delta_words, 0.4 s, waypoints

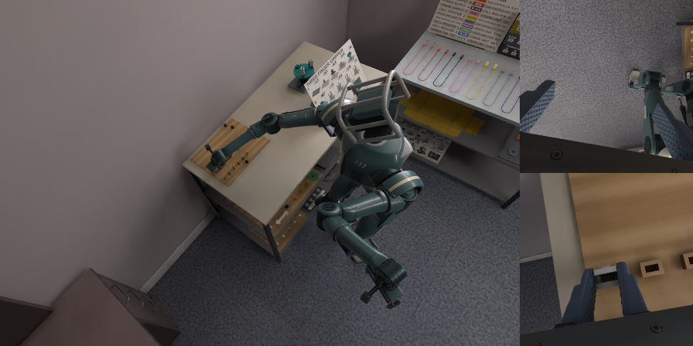R -482 1484 943, -39 87 31, 63 1 78, 24. L 216 1170 219, 0 100 0, -41 0 91, 110. Base. Camera 1548, -13 85 50, 99 15 0

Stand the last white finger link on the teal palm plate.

R right 0 cw 1 tipright 1 open 15 L right 0 B500500500
